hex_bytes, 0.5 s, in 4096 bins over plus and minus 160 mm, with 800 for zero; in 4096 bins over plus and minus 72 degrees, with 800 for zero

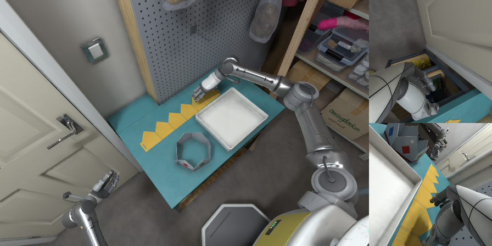R 90 861 658, -18 97 18, -83 -5 -56, 104, tips 9 -10 133, 25 112 135, 7 113 135, -11 113 131. L -392 915 219, 44 6 89, 13 -99 0, 28, tips 15 -28 134, 25 -73 136, 6 -72 135, -11 -73 131. Camera 926, -3 88 48, 100 3 0

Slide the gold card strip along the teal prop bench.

8947E9A538008008000008008008008008008008008008008008008008008007FF800800800BAA800800800800800800800800800800800800
